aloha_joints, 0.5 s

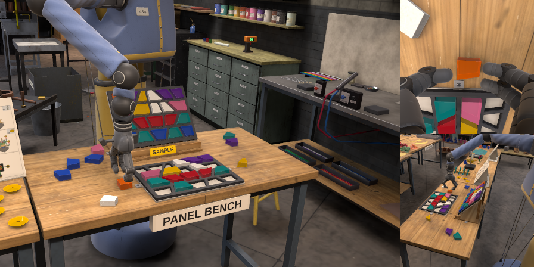R joints 91 53 -124 79 -59 7 -48, 786 -576 45, -2 0 -100, -97 26 2, 46, tips 0 -35 159, 15 33 161, -15 34 160. Torso joints 895. Base. Camera 1918 -1290 693, -68 65 -34, 68 74 6
[1.595, 0.928, -2.163, 1.371, -1.027, 0.122, -0.840, 0.30, 0.000, -0.035, 0.159, 0.015, 0.033, 0.161, -0.015, 0.034, 0.160, 0.895, 0.000, 0.000, 0.000]

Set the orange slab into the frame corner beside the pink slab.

[1.566, 0.920, -2.159, 1.362, -1.005, 0.113, -0.837, 0.30, 0.000, -0.036, 0.158, 0.015, 0.033, 0.161, -0.015, 0.034, 0.160, 0.895, 0.000, 0.000, 0.000]
